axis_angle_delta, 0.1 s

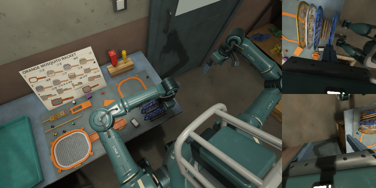R 382 -399 325, 0 0 -100, 0 100 0, 110. L 352 -58 237, 2 0 -100, -100 1 -2, 2. Base. Camera 137 214 989, 38 -25 -89, -48 -87 3

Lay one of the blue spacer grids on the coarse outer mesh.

right position: 0.0 0.0 0.0
left position: 0.1 4.8 1.0; rotation: 0.71 0.61 -0.35 0.1; gripper: 0.0
base: 0.0 0.0 0.0
